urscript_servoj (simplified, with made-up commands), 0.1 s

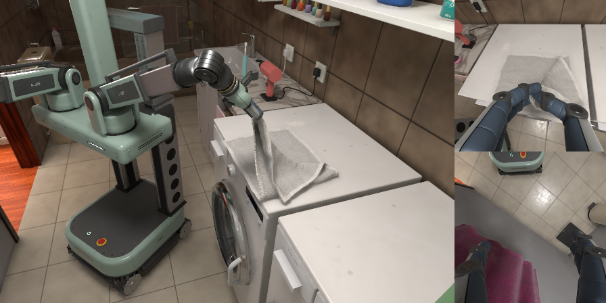R joints -22 103 262 0 -103 -68, 664 85 927, 0 0 -100, 0 100 0, 126, tips 0 -75 146, 12 74 147, -12 74 147. L joints 83 114 139 -42 -99 141, -42 734 1070, -64 23 -74, 49 86 -15, 0, tips 0 12 142, 12 9 142, -12 -1 146. Torso joints 511. Camera 695 1103 1497, -69 -44 -57, -54 84 1
right: servoj([-0.3923, 1.7934, 0.262, -0.0007, -1.7941, -1.1781])
right: rq_move(0)
right: set_thumb([0.000, -0.075, 0.146])
right: set_index([0.012, 0.074, 0.147])
right: set_middle([-0.012, 0.074, 0.147])
left: servoj([1.4456, 1.9932, 0.139, -0.7334, -1.7358, 2.4658])
left: rq_move(255)
left: set_thumb([0.000, 0.012, 0.142])
left: set_index([0.012, 0.009, 0.142])
left: set_middle([-0.012, -0.001, 0.146])
set_torso([0.511])

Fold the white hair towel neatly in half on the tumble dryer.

left: servoj([1.5208, 1.9794, 0.107, -0.7063, -1.8026, 2.5460])
left: set_thumb([0.000, -0.011, 0.129])
left: set_index([0.012, 0.023, 0.132])
left: set_middle([-0.012, 0.022, 0.132])
